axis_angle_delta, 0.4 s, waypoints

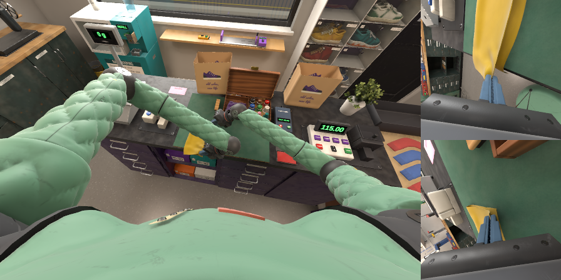R 724 -12 917, 18 68 -71, -18 -69 -70, 2. L 518 43 918, 18 68 -71, -18 -69 -70, 2. Base. Head 0 58. Camera 134 -3 1680, 52 0 -85, 0 -100 0

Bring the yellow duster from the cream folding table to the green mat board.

right position: 0.0 -0.2 -0.4; rotation: 0.99 -0.01 -0.16 0.1; gripper: 0.5
left position: -0.2 -0.2 -0.4; rotation: 0.26 -0.96 -0.05 0.1; gripper: 0.5
base: 0.0 0.1 0.0
